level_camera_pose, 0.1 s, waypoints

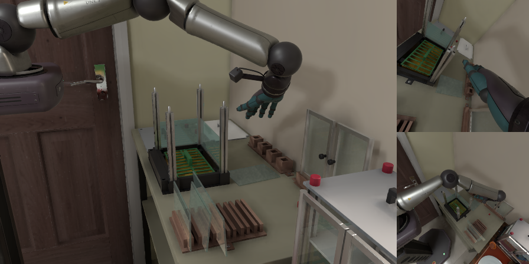R 160 323 869, -1 100 -1, -9 1 100, 24, tips 56 104 74, 25 133 108, 4 152 103, -16 136 106, -34 109 99. Base. Camera 506, 0 35 94, 100 1 0
R540581467499600499491501600024t500500500i500500500m500500500r500500500l500500500 B500500500

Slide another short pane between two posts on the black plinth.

R540613467500600501489499599023i500502498 B501500500
